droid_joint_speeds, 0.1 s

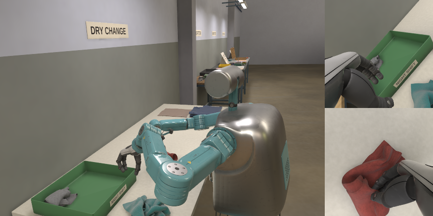R joints 78 14 -69 67 58 -102 -44, 554 -169 841, 1 -73 -69, -3 69 -73, 0, tips 16 46 123, 22 61 125, 4 60 124. L joints 58 94 -34 141 71 -70 53, 418 337 1021, 8 0 -100, -100 0 -8, 43, tips 15 -18 124, 21 -75 125, 4 -76 126. Torso joints 247. Base. Camera -203 1063 1539, 51 -82 -26, -86 -51 -5

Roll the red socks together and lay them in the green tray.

[0.00, -0.26, -0.19, -0.18, -0.14, -0.03, -0.10, 1.00, 0.000, 0.000, 0.000, 0.000, 0.000, 0.000, 0.000, 0.000, 0.000, 0.00, 0.00, 0.00, 0.00, 0.00, -0.01, 0.00, 0.55, 0.000, 0.000, 0.000, 0.000, 0.000, 0.000, 0.000, 0.000, 0.000, 0.000, 0.000, 0.000, 0.00]
